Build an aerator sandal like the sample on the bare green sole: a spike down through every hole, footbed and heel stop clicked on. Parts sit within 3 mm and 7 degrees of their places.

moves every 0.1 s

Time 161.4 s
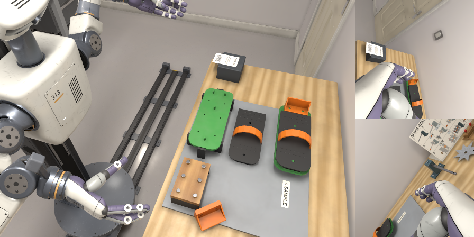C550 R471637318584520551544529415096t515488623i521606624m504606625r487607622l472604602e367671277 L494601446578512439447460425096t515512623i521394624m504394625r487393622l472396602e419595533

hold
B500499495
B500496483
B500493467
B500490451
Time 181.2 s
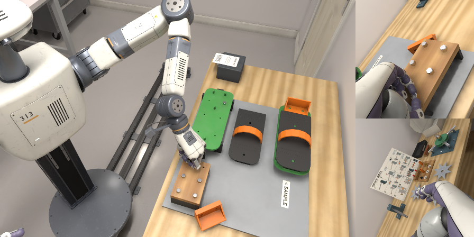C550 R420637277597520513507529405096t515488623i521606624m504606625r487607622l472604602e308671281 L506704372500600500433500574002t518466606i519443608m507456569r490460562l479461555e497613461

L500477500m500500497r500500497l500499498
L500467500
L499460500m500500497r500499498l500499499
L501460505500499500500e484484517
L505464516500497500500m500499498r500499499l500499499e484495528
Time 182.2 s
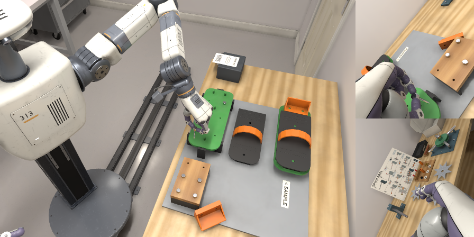C550 R420637278597520513507529405096t515488623i521606624m504606625r487607622l472604602e308671281 L512681392500600500423500564002t518466606i518443608m507455564r490458558l478459553e484617488

L511501531501493500500
L509501528501494500500e487528523
L509500527501494500500e481497517
L509500527501495499500e476474512
L509499527500494499500
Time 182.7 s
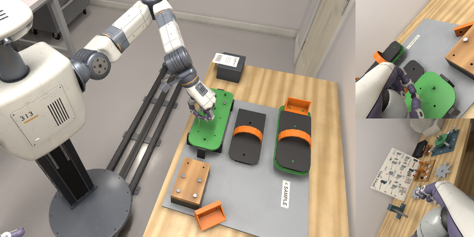C550 R420637277597520513507529405096t515488623i521606624m504606625r487607622l472604602e308671281 L517682405500600500418500557002t518466606i518443608m507455564r490458558l478459553e476624499

L511500535500493500500
L515500546500491500500
L517499553500489500500
L518499555500489500500
L518499554501489500500
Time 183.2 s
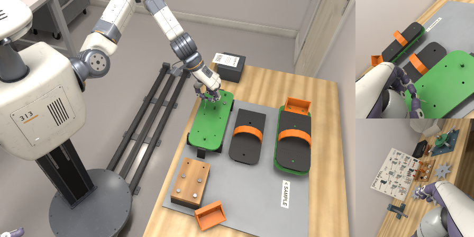C550 R420637277597520513507529405096t515488623i521606624m504606625r487607622l472604602e308671281 L524682428500600500410500543002t518466606i518443608m507455564r490458558l478459553e459610504

L518501553501489500500
L515506545501491500500
L511513534500493500500
L506517519
L502516507
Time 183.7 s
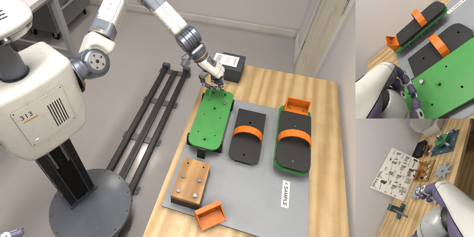C550 R420637277597520513507529405096t515488623i521606624m504606625r487607622l472604602e308671281 L530687445500600500405500532002t518466606i518443608m507455564r490458558l478459553e451606506

L500510501
hold
hold
hold
L500501499
L500502499
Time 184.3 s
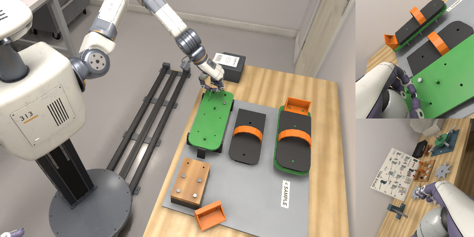C550 R420637277597520513507529405096t515488623i521606624m504606625r487607622l472604602e308671281 L530688445500600500405500532002t518466606i518443608m507455564r490458558l478459553e452607506

L500504500
L500506500
L500507500
L500507500
L500505500
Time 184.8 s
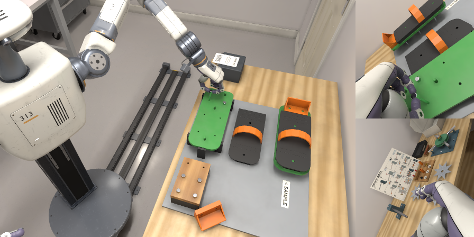C550 R420637277597520513507529405096t515488623i521606624m504606625r487607622l472604602e308671281 L530691445500600500405500532002t518466606i518443608m507455564r490458558l478459553e453608506

hold
hold
hold
L500504500
L500509501
L499515501
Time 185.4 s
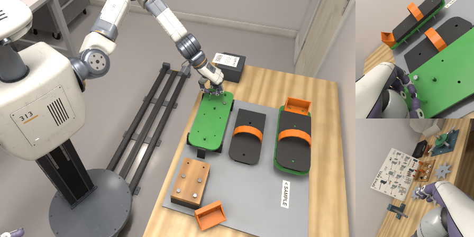C550 R420637277597520513507529405096t515488623i521606624m504606625r487607622l472604602e308671281 L530694445500600500405500532002t518466606i518443608m507455564r490458558l478459553e454609506

L499519501
L499520500
L499519500t499498499i501505497
L500514500
L500509501
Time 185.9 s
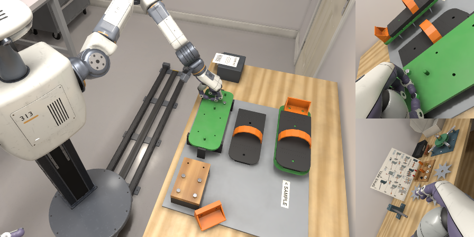C550 R420637277597520513507529405096t515488623i521606624m504606625r487607622l472604602e308671281 L530702446500600500405500532002t517466606i518443608m507455564r490458558l478459553e457613507

L500504500
hold
hold
hold
Lt500499500i500502499
L500501500t500499500i500501500
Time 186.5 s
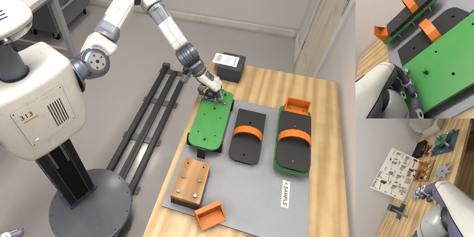C550 R420637277597520513507529405096t515488623i521606624m504606625r487607622l472604602e308671281 L530703445500600500405500532002t517466606i518443608m507455564r490458558l478459553e458614507

L500500500t500502500i500498500
L500499500t500504500i500496500
L500493500t500507500i499492500m500501502r500500502l500500502
L500486499t500505500m500501505r500501504
L498477492t500502500m500501507l501503503
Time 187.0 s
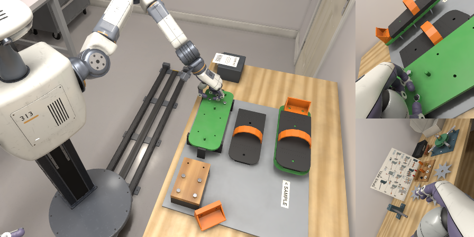C550 R421637277597520513507529405096t515488623i521606624m504606625r487607622l472604602e308671281 L530699445500600500405500532012t517473606i518435608m507456568r490459561l478459554e457612506

L497473483500501500500m500500506r500500504l501502503
L495480467500502500500t500499500m500500504l500501504
L493492453500503500500m500500503r500500502
L491500444500503500500r500500502l500500502
L492501443500503500500
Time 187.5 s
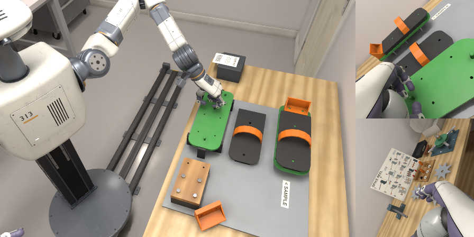C550 R420637277597520513507529405096t515488623i521606624m504606625r487607622l472604602e308671281 L526693426500600501406500535012t517472606i517434608m507457574r490459565l479461559e464616505

L491500443499503500500r500501502
L491500443499503500500l500500501
L491500444500503500500
L491501443500503500500e546600458
L492502444500503500500
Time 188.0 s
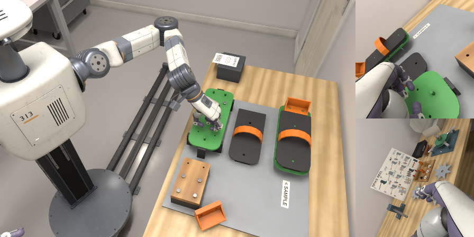C550 R421637277597520513507529405096t515488623i521606624m504606625r487607622l472604602e308671281 L522693398500600500408500540012t517472606i517434608m507457574r490460566l478461560e486652493

L491501443500503500500
L490500443501503500500
L489500443500503500500
L490500442500504500500
L490501444500504500500
